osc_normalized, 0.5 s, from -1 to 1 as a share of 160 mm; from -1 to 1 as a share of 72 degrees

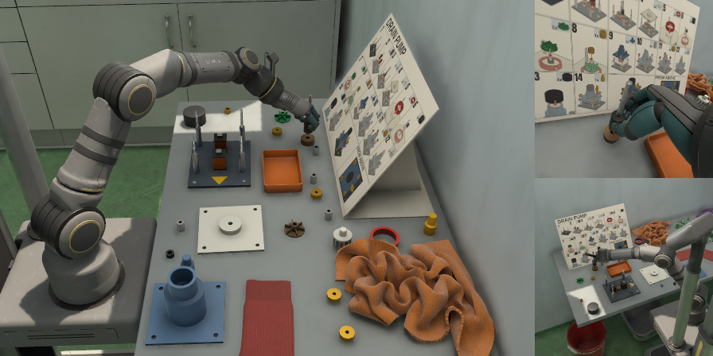R 527 364 65, 32 38 -87, 77 -64 0, 17, tips 13 26 104, 17 57 105, 3 54 104. Base. Camera 410 -754 809, 1 77 -63, 100 -3 -1

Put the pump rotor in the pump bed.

[-0.407, -0.126, 0.170, 0.000, -0.002, 0.178, 0.96, 0.000, 0.000, 0.000, 0.000, 0.000, 0.000, 0.000, 0.000, 0.000, 0.000, 0.000, 0.000]
